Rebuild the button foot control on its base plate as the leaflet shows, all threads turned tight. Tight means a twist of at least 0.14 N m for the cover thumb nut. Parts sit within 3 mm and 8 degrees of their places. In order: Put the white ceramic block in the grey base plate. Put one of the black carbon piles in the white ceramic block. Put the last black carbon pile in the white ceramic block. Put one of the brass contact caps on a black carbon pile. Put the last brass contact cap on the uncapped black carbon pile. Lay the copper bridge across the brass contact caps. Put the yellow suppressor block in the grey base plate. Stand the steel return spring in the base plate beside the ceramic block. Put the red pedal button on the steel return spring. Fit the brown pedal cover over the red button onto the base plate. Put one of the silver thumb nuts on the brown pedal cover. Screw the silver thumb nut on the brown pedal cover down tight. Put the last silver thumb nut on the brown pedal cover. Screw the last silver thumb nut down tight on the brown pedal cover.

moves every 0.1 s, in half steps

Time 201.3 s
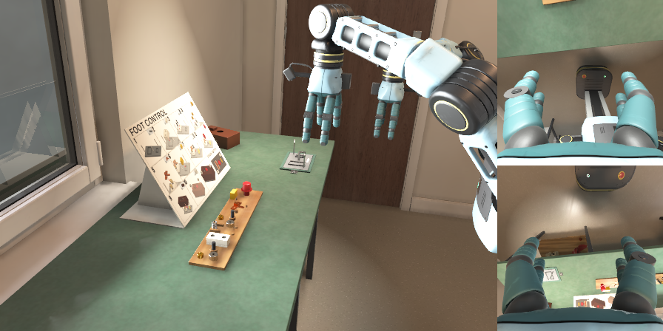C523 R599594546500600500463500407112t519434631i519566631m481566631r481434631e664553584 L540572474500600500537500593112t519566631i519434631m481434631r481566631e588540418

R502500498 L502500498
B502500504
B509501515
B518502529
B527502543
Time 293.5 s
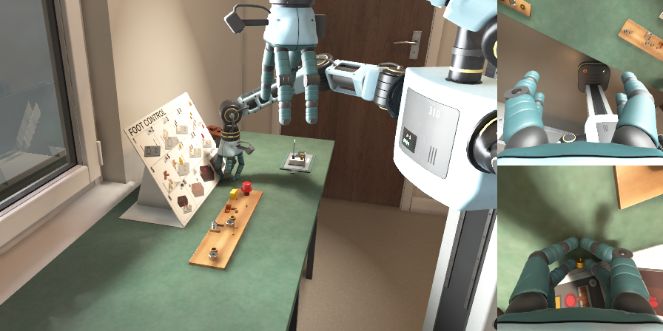C523 R487650580500600500443500418001t519491629i519508628m481513630r481487631e558563584 L514540407500600500484500599112t519566631i519434631m481434631r481566631e582509381

hold
hold
Rt500497501i500505502m500497499r500504499
hold
Rt500498501i500503501m500495499r500505498
Rt500503499i500496498m500490496r500510496
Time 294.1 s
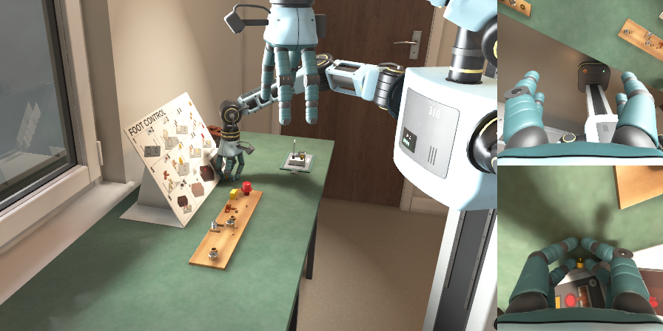C523 R487650580500600500443500418004t519489630i519509629m481514630r481486631e558563584 L514540407500600500484500599112t519566631i519434631m481434631r481566631e582509381

Ri500494497r500511495
Ri500495498r500511496
hold
Rr500510496
Rt500499500i500501500m500493497r500507497
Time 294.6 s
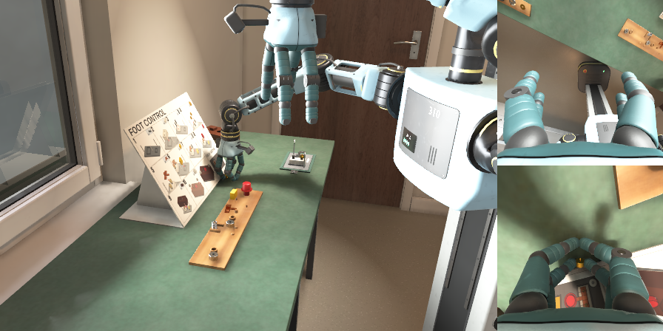C523 R487650580500600500443500418000t519492629i519506628m481513630r481487631e558563584 L514540407500600500484500599112t519566631i519434631m481434631r481566631e582509381

Rt500497501i500505502m500497499r500504499
Ri500503501m500496498r500505498
Rt500502499i500497499m500491496r500510496
Rm500490496r500511496
hold
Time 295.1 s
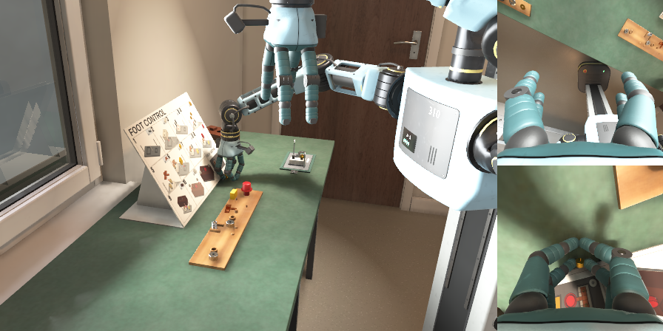C523 R487650580500600500443500418000t519492629i519506628m481513630r481487631e558563584 L514540407500600500484500599112t519566631i519434631m481434631r481566631e582509381

hold
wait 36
R504490498
R506480496
R510460495
R512444495
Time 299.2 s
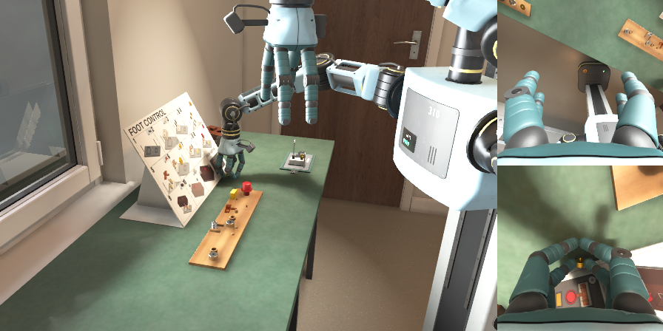C523 R488647580500600500443500418000t519492629i519506628m481513630r481487631e559563585 L514540407500600500484500599112t519566631i519434631m481434631r481566631e582509381

R514430497498494498500
R516426501498486494500
R517444509493474488500
R517466515491460483500
R519486523491448477500e471490482
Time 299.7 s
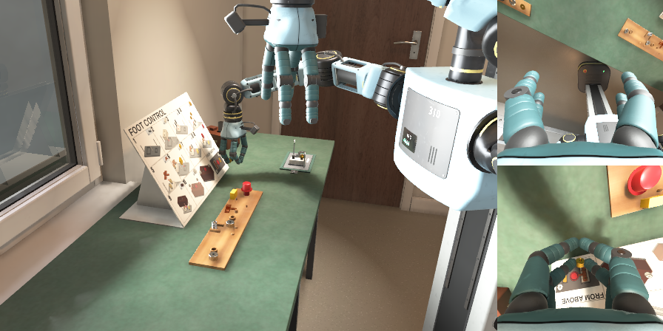C523 R491634581505600497455500411000t519492629i519506628m481513630r481487631e563560587 L514540407500600500484500599112t519566631i519434631m481434631r481566631e582509381

R522492525492438472500
R522494529494432470500
R522494527496428468500
R520494527500428468500
R520494525502428468500
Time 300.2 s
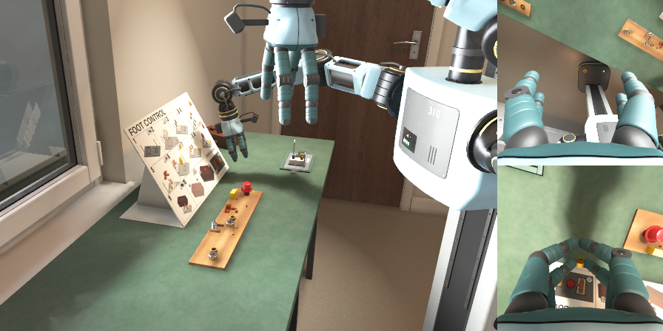C523 R496633587528596501504500400000t519492629i519506628m481513630r481487631e554560582 L514540407500600500484500599112t519566631i519434631m481434631r481566631e582509381

R518494525506428468500
R520494525510428469500
R517494523514428471500
R517494521516428473500
R517496519521430475500
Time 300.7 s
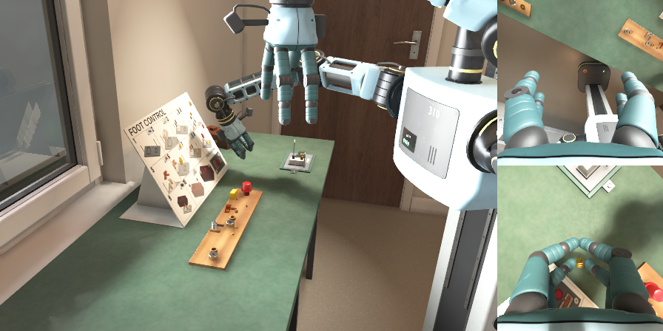C523 R500632593542586528555500417000t519492629i519506628m481513630r481487631e549559578 L514540407500600500484500599112t519566631i519434631m481434631r481566631e582509381

R517496517523430477500
R519496517525430478500e517502515
R519496515527428480500e530508524
R521498513529428484500e536516530
R521498513531430488500e544516533
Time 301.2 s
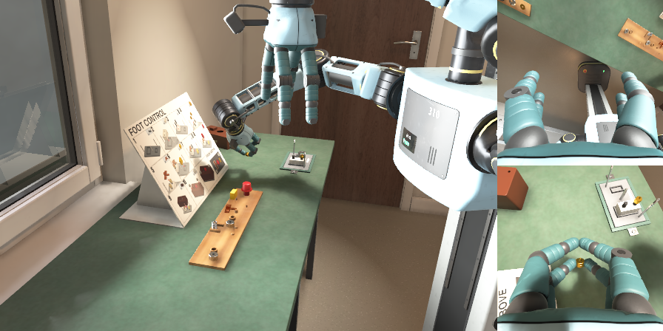C523 R503631598530571564591500458000t519492629i519506628m481513630r481487631e554560582 L514540407500600500484500599112t519566631i519434631m481434631r481566631e582509381

R521498513530432492500e550518535
R521498513530434494500e556518533
R521498511528440496500e558518531
R521500509526446500500e558518529
R518508507520456503500e549516521
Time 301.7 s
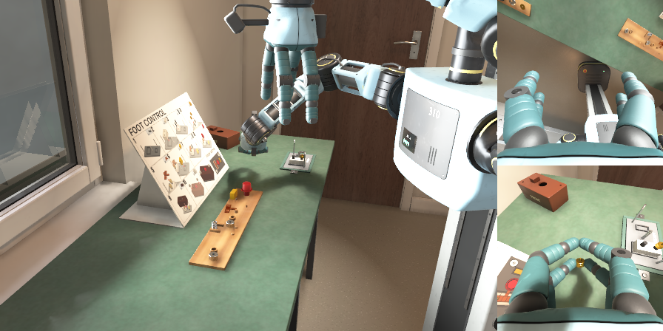C523 R506631602496554584600500505000t519492629i519506628m481513630r481487631e567564589 L514540407500600500484500599112t519566631i519434631m481434631r481566631e582509381

R516522505516464503500e535514514
R510542503510476501500e510516501
R506556502506486500500e488518493
R502552500
R502538498
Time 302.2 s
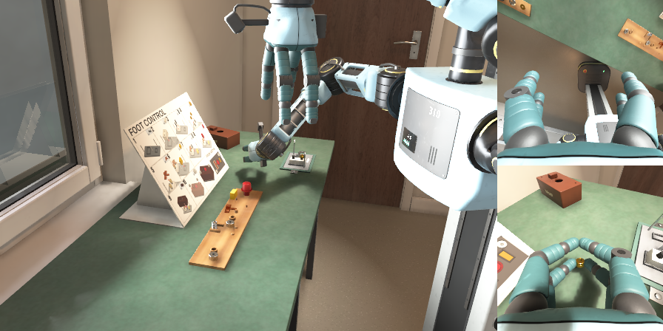C523 R508640603480547586597499523000t519492629i519506628m481513630r481487631e569567590 L514540407500600500484500599112t519566631i519434631m481434631r481566631e582509381

R502518498500500502500
R504506500
hold
R502500498
hold
